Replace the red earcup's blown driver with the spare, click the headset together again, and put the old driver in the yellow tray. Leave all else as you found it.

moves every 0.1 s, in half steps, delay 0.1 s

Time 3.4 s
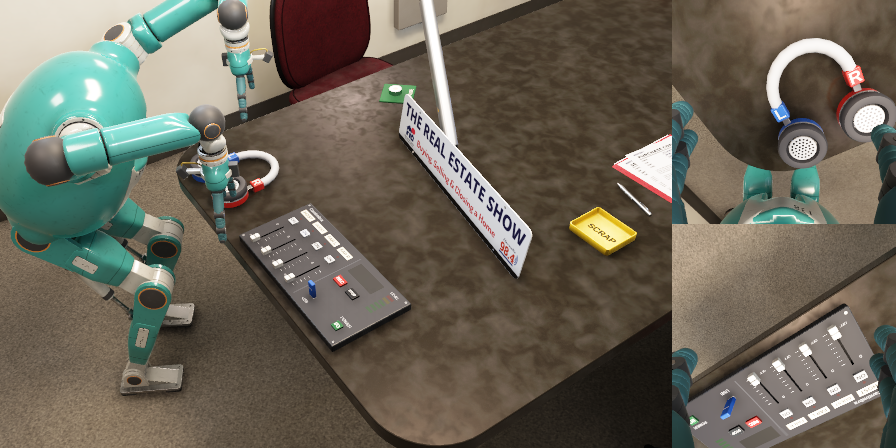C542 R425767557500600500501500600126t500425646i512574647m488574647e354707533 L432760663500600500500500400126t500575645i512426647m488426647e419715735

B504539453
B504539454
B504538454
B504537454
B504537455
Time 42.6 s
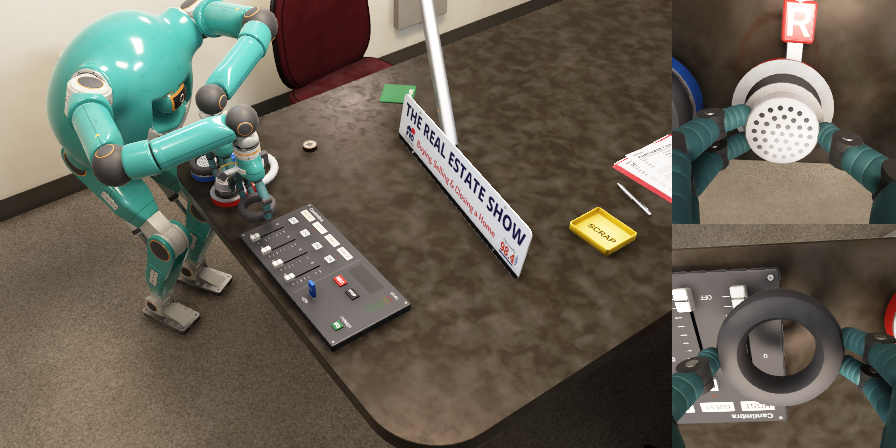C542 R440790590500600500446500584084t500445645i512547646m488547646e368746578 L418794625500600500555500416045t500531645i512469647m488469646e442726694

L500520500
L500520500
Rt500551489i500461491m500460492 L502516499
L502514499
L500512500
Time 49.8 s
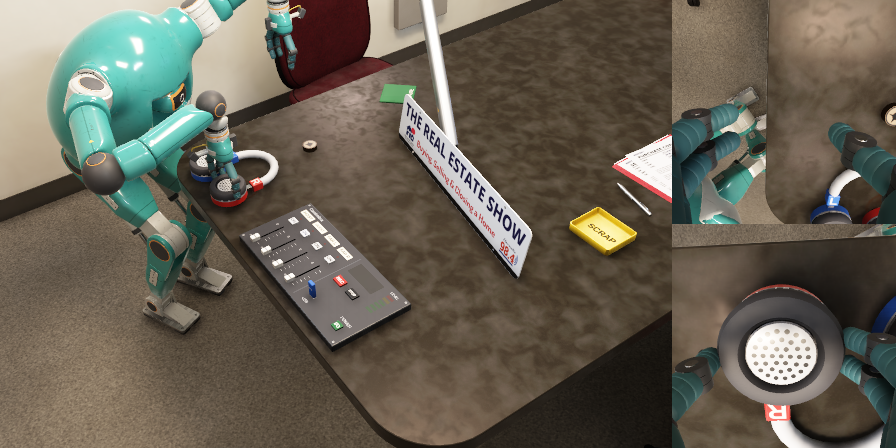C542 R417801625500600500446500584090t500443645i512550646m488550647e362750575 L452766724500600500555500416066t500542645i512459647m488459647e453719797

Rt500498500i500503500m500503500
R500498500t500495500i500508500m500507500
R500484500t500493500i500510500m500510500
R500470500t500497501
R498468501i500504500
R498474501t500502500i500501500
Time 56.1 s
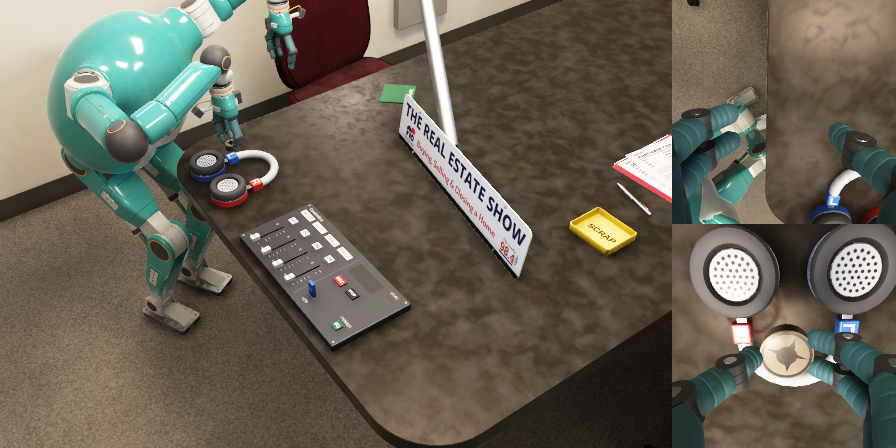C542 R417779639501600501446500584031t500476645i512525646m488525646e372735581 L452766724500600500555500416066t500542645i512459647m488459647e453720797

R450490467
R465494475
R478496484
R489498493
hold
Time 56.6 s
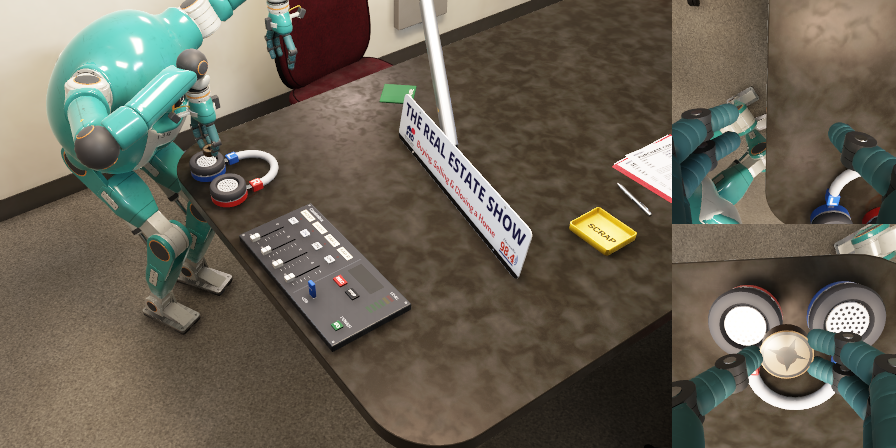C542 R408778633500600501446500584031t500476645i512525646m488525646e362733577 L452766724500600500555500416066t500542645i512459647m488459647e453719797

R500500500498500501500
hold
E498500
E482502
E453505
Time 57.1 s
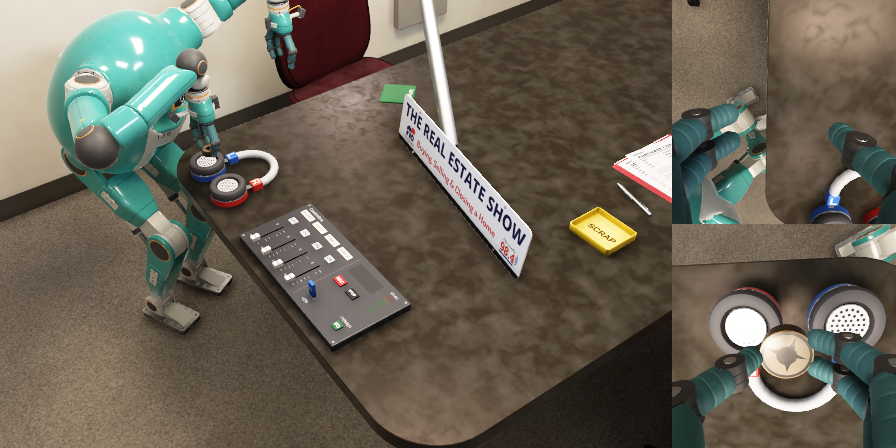C542 R408778633500600500446500584031t500476645i512525646m488525646e362733577 L452766724500600500555500416066t500542645i512459647m488459647e453719797

E419509
E391512
E377513
E379513
E398511
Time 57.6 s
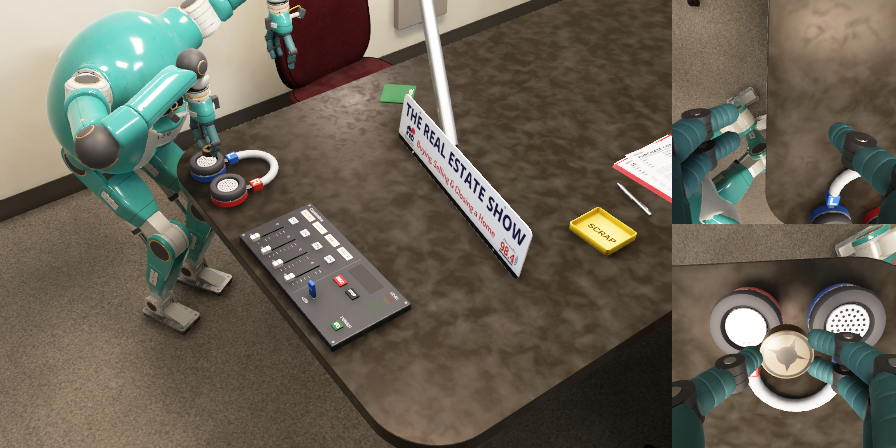C542 R408778633500600500446500584031t500476645i512525646m488525646e362733577 L452766724500600500555500416066t500542645i512459647m488459647e453719797

E430507
hold
hold
hold
hold
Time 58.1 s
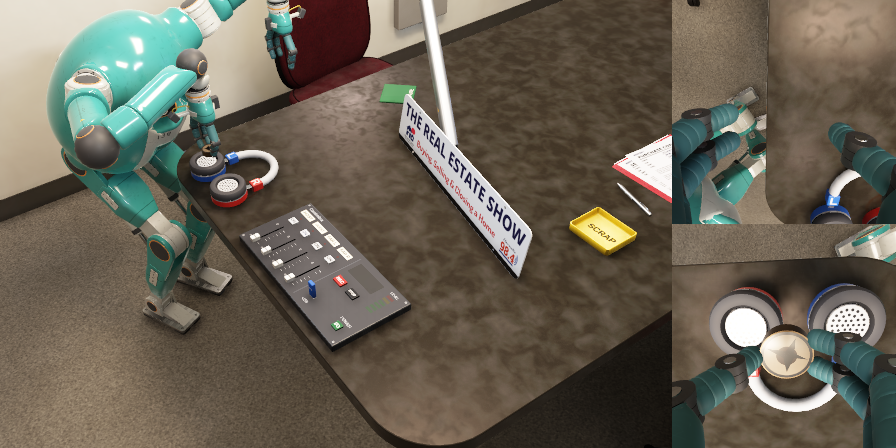C542 R408778633500600500446500584031t500476645i512525646m488525646e362733577 L452766724500600500555500416066t500542645i512459647m488459647e453719797

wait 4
B500499501
B500497501
B501496502
B501496502
B501495503
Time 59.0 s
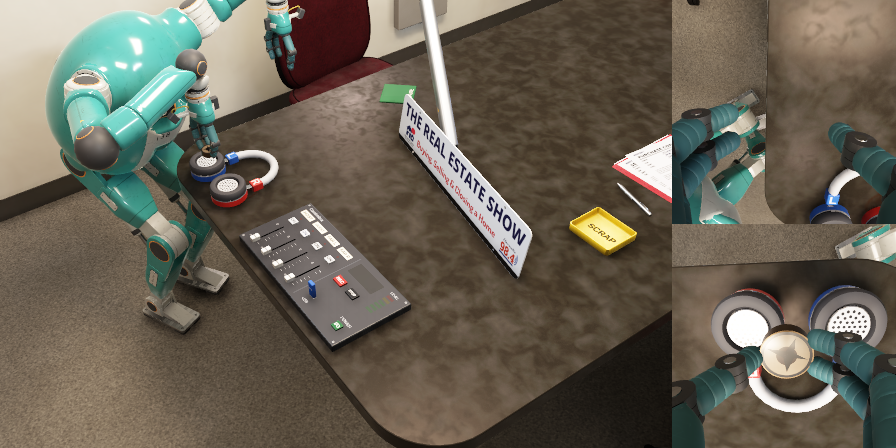C542 R408778632500600500445500584031t500476645i512525646m488525646e363733576 L452766723500600500555500417066t500542645i512459647m488459647e452719796

B501494504
B501492504
B501491505
B501490506
B502489506
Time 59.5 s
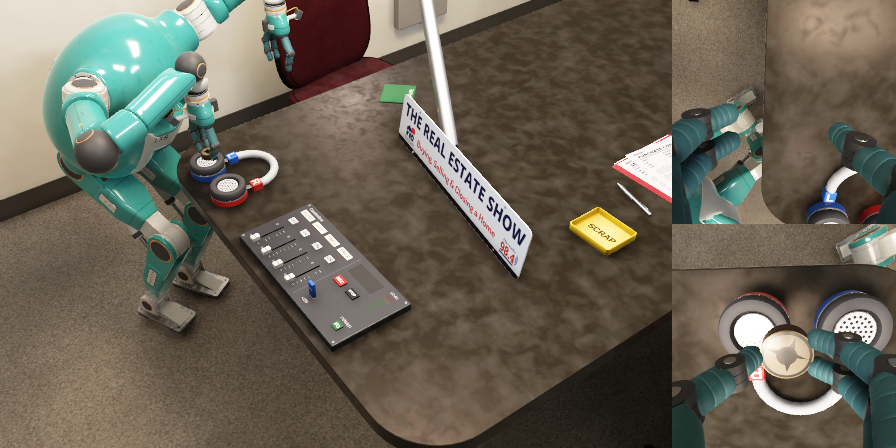C542 R408778629500600500444500583031t500476645i512525646m488525646e363733572 L450766721500600500557500418066t500542645i512459647m488459647e449719794

B502488506
B502487507
B502487508
B502486508
B502484509
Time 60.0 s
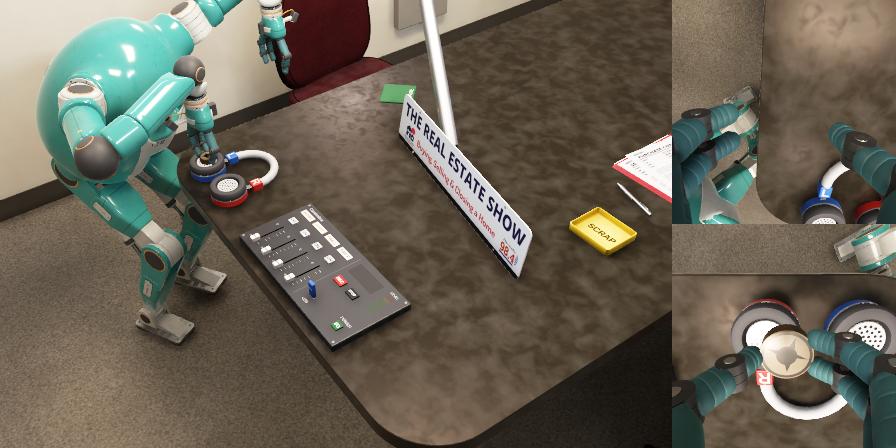C542 R408778625500600500441500581031t500476645i512525646m488525646e365733566 L447766717500600500559500419066t500542645i512459647m488459647e444719790

B503483510
B503482510
B503481510
B503480511
B503479512
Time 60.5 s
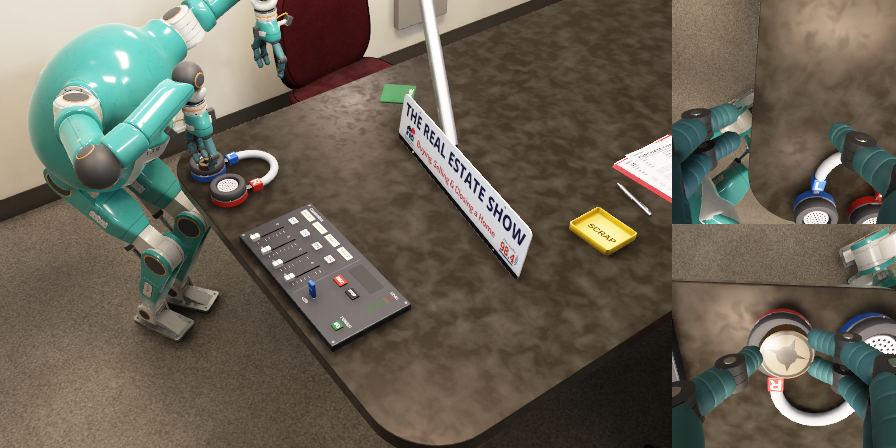C542 R408778617500600500438500578031t500476645i512525646m488525646e367733557 L443766711500600500563500422066t500542645i512459647m488459647e438719784

B503479512
B503478512
B504477513
B504476514
B504475514
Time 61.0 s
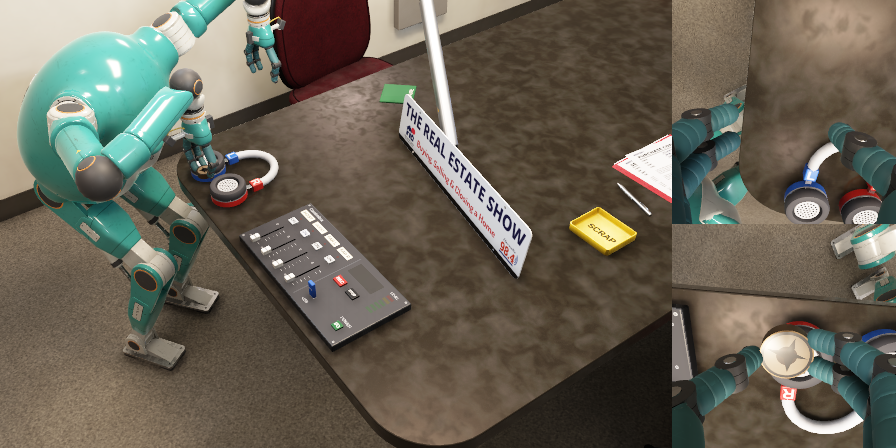C542 R409778609500600500434500576031t500476645i512525646m488525646e371733547 L439766705500600500566500425066t500542645i512459647m488459647e430719777

B504474514
B504473515
B504472516
B504471516
B505471516
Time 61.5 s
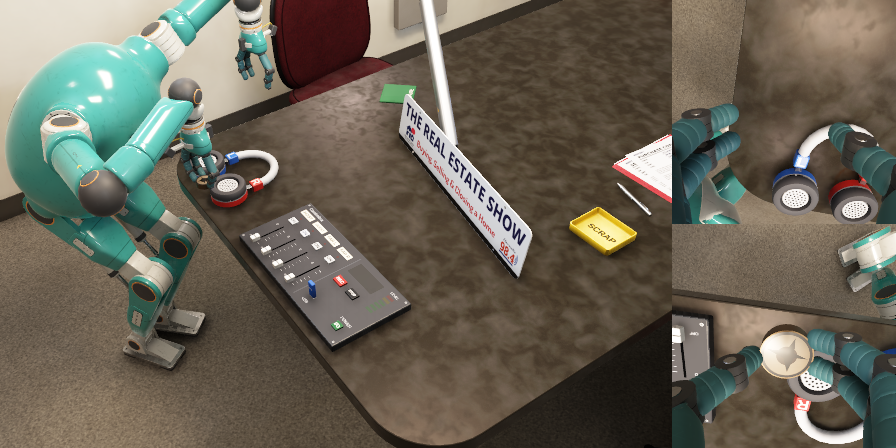C542 R410778599500600500430500572031t500476645i512525646m488525646e376733534 L435766696500600500570500429066t500542645i512459647m488459647e421719768

B505470516
B505469517
B505469518
B505468518
B505468518
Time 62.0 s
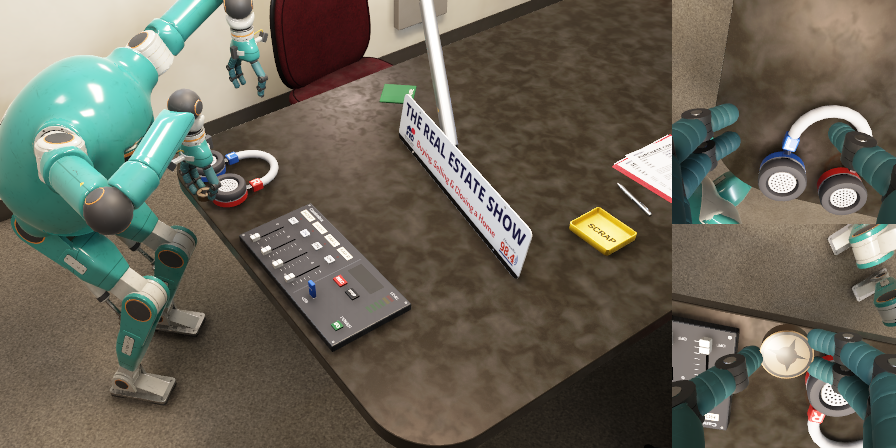C542 R412778586500600500425500566031t500476645i512525646m488525646e382733521 L430766685500600500575500434066t500542645i512459647m488459647e412719757

B505467519
B506466519
B506465519
B505465520
B505465520
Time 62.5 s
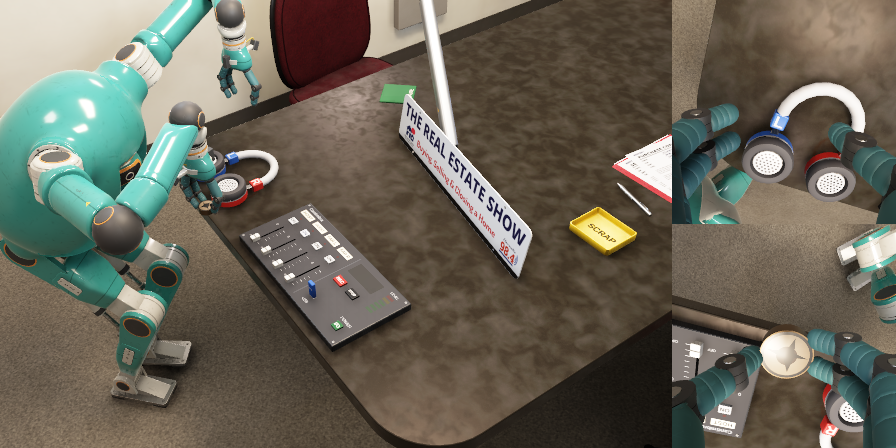C542 R415778574500600500420500560031t500476645i512525646m488525646e390733506 L425766673500600500580500440066t500542645i512459647m488459647e402719744

B506464520
B506463520
B506463521
B506462521
B506462521
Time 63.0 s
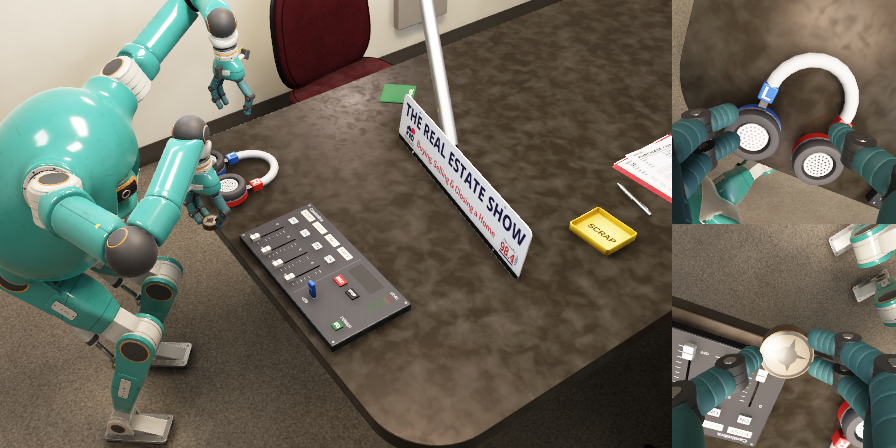C542 R419778562500600500416500555031t500476645i512525646m488525646e400733491 L422766662500600500584500446066t500542645i512459647m488459647e393719729

B506462522
B507461522
B507461522
B506461522
Rt500515495i500485495 B506461522
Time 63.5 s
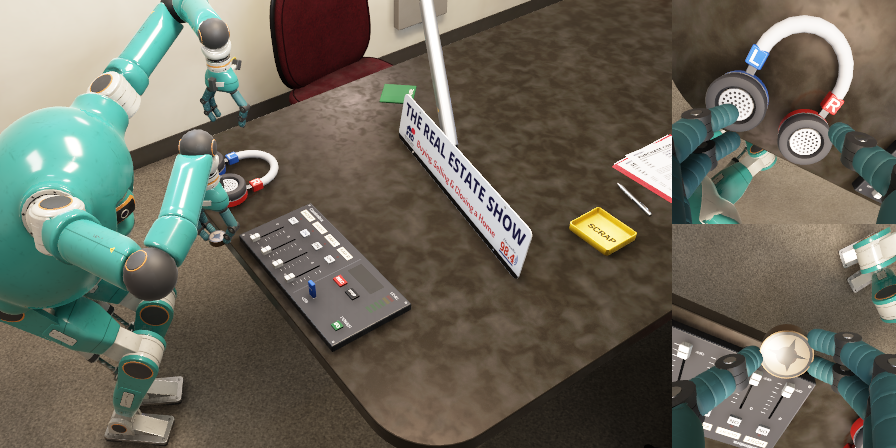C542 R425778548500600500412500547031t500476645i512525646m488525646e412733476 L420766648500600500588500453066t500542645i512459647m488459647e385719713

B507460522
B507460522
B507460523
B506459523
B506459523
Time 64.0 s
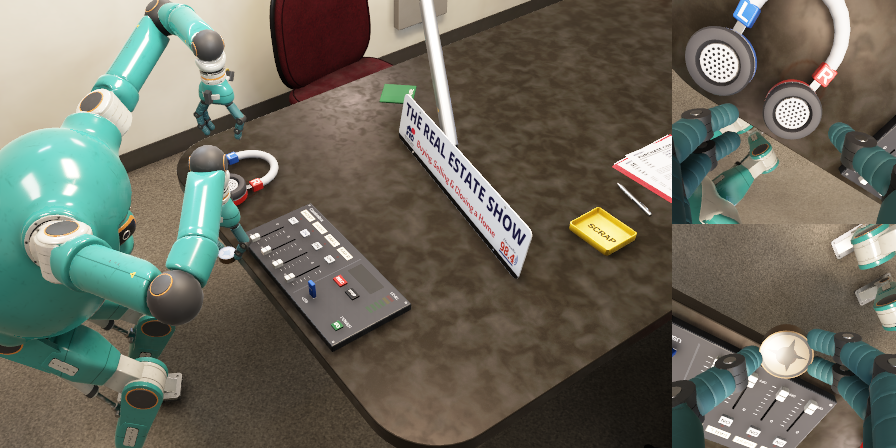C542 R432778535500600500408500539031t500476645i512524646m488524646e425733462 L418766634500600500592500461066t500542645i512459647m488459647e378719695

B507459523
B507459523
B507459523
B507460522
B506460522
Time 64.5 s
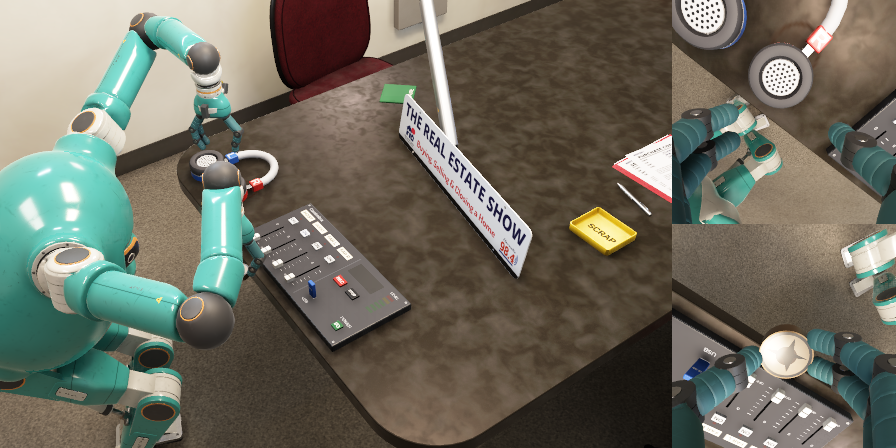C542 R440778522500600500405500531031t500476645i512524646m488524646e440733449 L418766619500600500595500470066t500542645i512459647m488459647e373719677

B506459523
B507459523
B507459523
B507459523
B507459523
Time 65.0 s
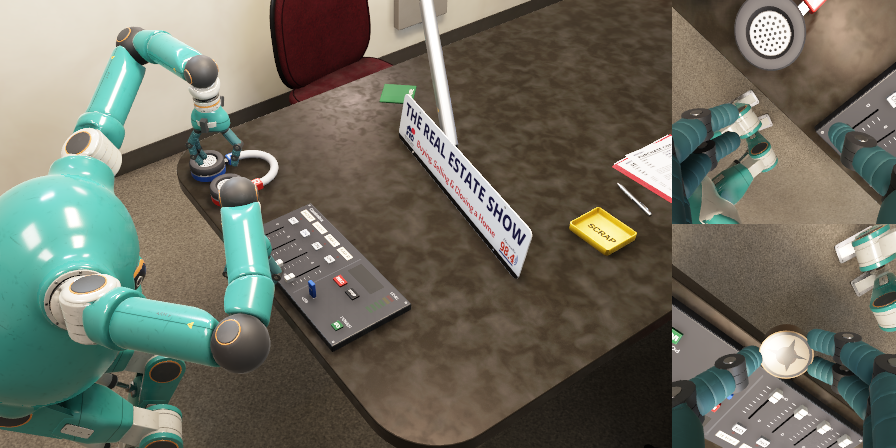C542 R450778509500600500403500523031t500476645i512524646m488524646e456733437 L419766605500600500598500478066t500542645i512459647m488459647e369719658

B506460523
B506460522
B507460522
B507460522
B506461522
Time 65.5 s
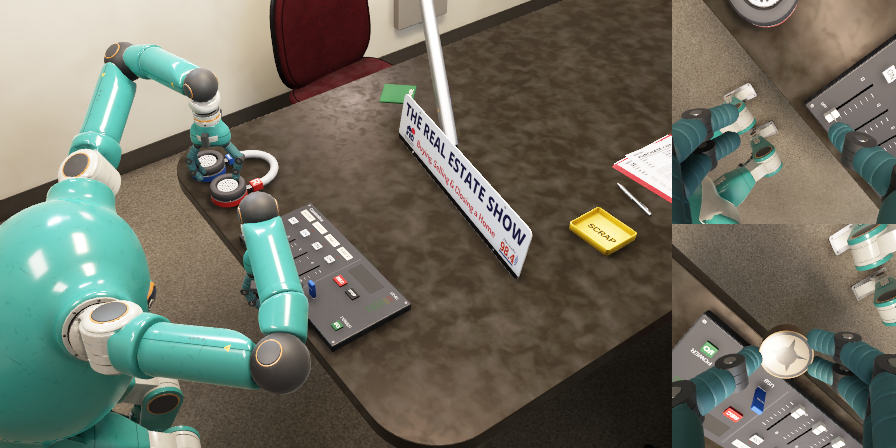C542 R460778498500600500401500514031t500476645i512524646m488524646e473733426 L421766590500600500599500487066t500542645i512459647m488459647e366719639

B506461522
B506461522
B506462522
B506462521
B506462521
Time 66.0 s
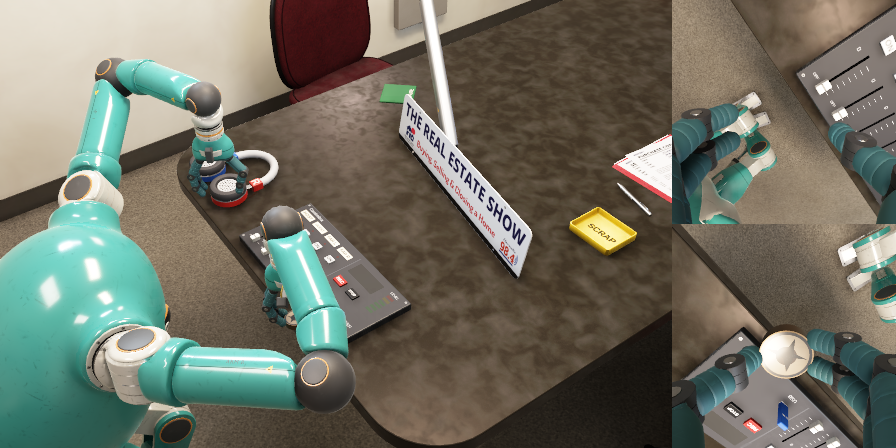C542 R471778488500600500400500506031t500476645i512524646m488524646e489733418 L424766577500600500600500495066t500542645i512459647m488459647e365719621

B506463521
B506464521
B506464520
B506464520
B506465519
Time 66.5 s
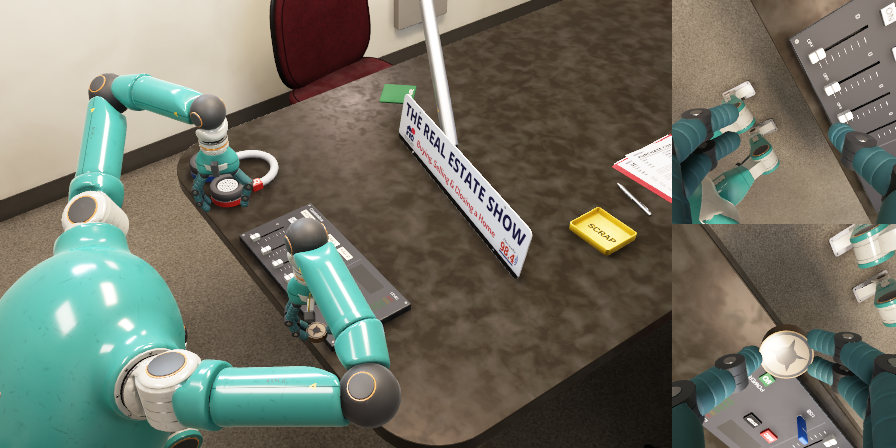C542 R482778480500600500400500498031t500476645i512524646m488524646e506733411 L428766565500600500600500503066t500542645i512459647m488459647e366719604

B506466519
B505466519
B505466519
B505467518
B505468518
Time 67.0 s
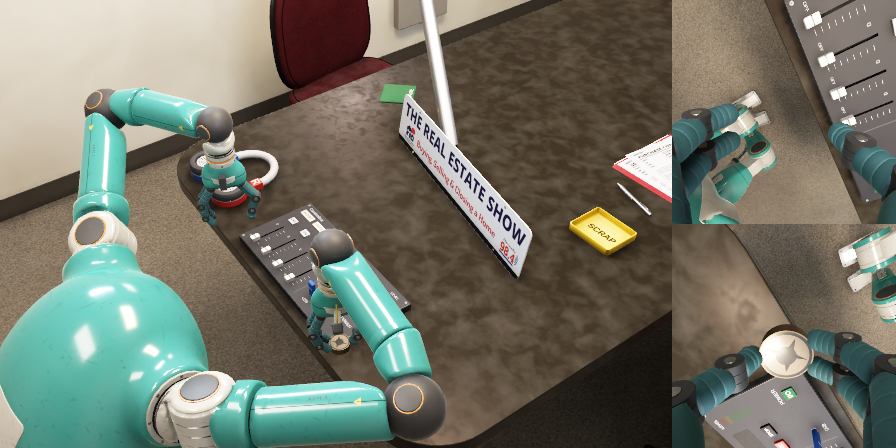C542 R493778473500600500400500491031t500476645i512524646m488524646e522733406 L433766553500600500599500510066t500542645i512459647m488459647e368719588

B505469518
B505470517
B505470517
B505471516
B505471516
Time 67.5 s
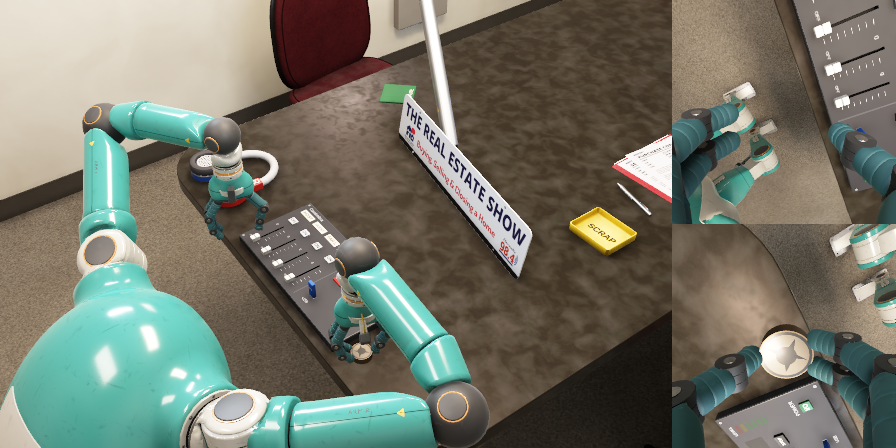C542 R503778468500600500401500484031t500476645i512524646m488524646e536733403 L438766544500600500599500517066t500542645i512459647m488459647e371719574

B504472515
B504473515
B504474515
B504475514
B504476513
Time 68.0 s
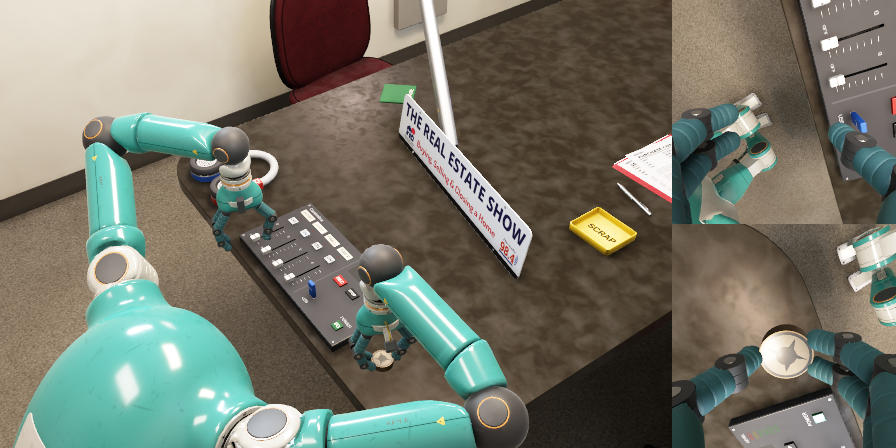C542 R512778463500600500402500478031t500476645i512524646m488524646e549733400 L442766536500600500597500522066t500542645i512459647m488459647e374719562

B504477513
B503478513
B503478512
B503479512
B503480511
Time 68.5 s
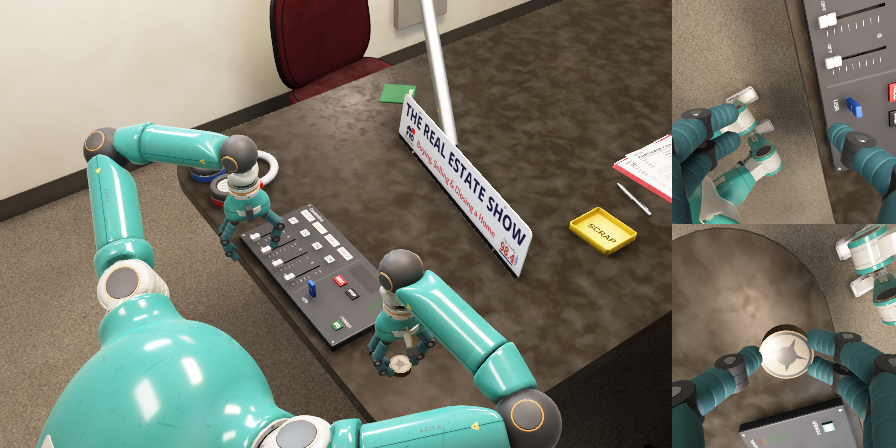C542 R520778460500600500404500474031t500476645i512524646m488524646e559733399 L447766529500600500596500527066t500542645i512459647m488459647e377719552

B503481510
B503482510
B503483510
B502484509
B502485508
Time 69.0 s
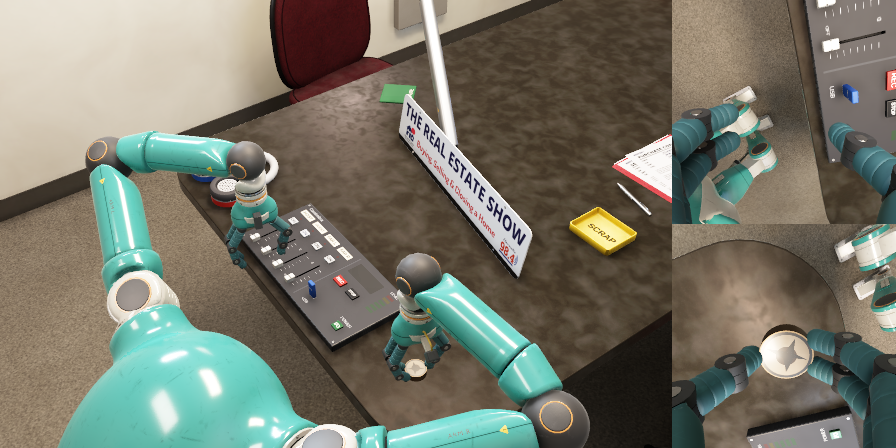C542 R526778458500600500405500470031t500476645i512524646m488524646e568733398 L451766524500600500595500531066t500542645i512459647m488459647e380719544

B502487508
B502488507
B502488507
B502489506
B501490505
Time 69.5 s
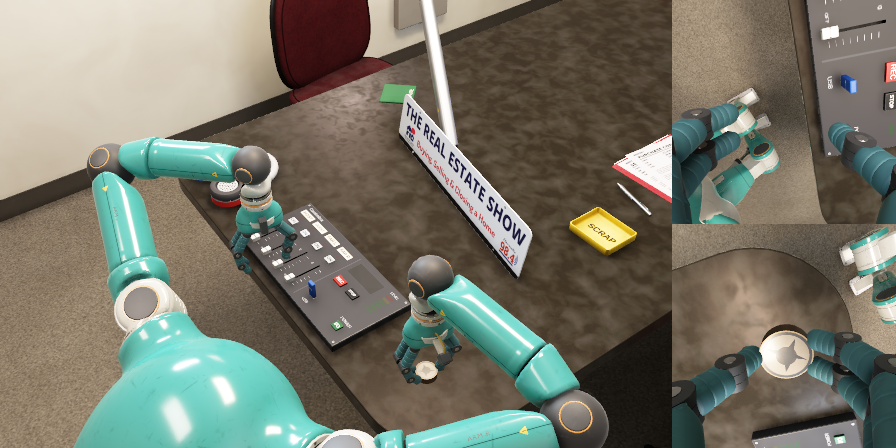C542 R530778456500600500405500467031t500476645i512524646m488524646e574733398 L453766520500600500594500533066t500542645i512459647m488459647e382719539

B501491505
B501492504
B501494504
B501495503
B501496502
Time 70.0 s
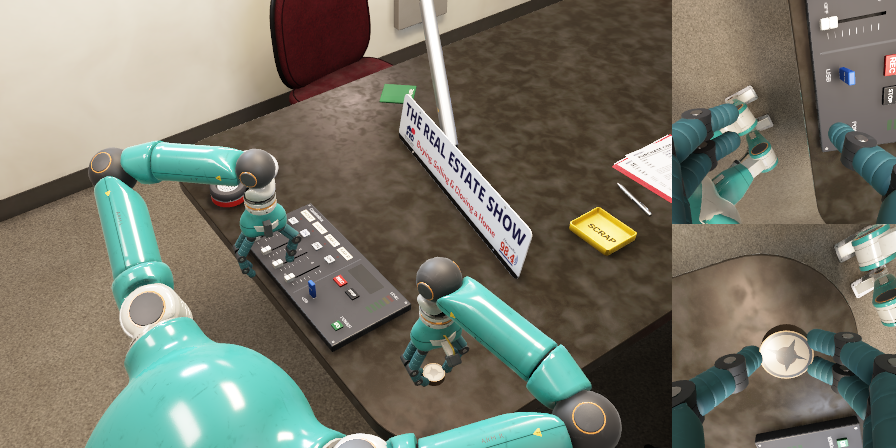C542 R533778456500600500406500466031t500476645i512524646m488524646e578733398 L455766518500600500594500535066t500542645i512459647m488459647e384719536

B500497502
B500497502
hold
hold
B501498501
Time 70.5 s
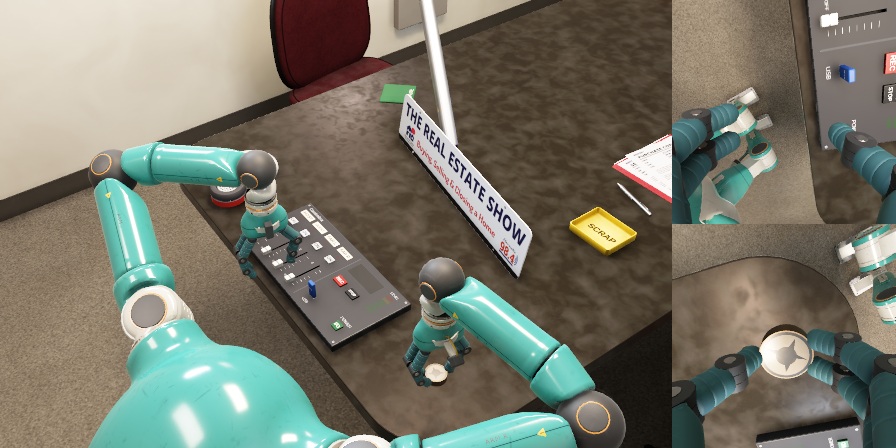C542 R534778455500600500406500466031t500476645i512524646m488524646e579733398 L455766518500600500594500535066t500542645i512459647m488459647e384719535

B501496504
B502493506
B502491508
B503489510
B504487512
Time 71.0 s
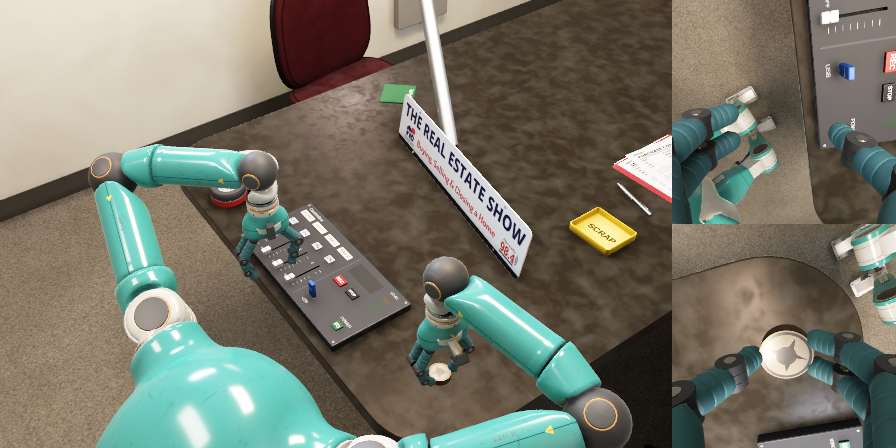C542 R536778456500600500407500463031t500476645i512524646m488524646e582733399 L456766516500600500593500538066t500542645i512459647m488459647e385719532

B504484514
B504482516
B505480517
B506478519
B507477521
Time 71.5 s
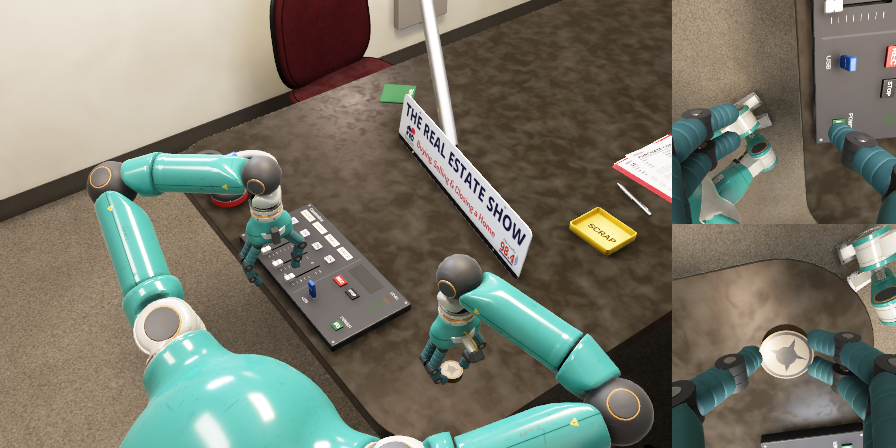C542 R542777457500600500410500457031t500476645i512524646m488524646e592733404 L459766512500600500590500543066t500542645i512459647m488459647e386719523

B507475522
B507473524
B508471526
B509470527
B509469528
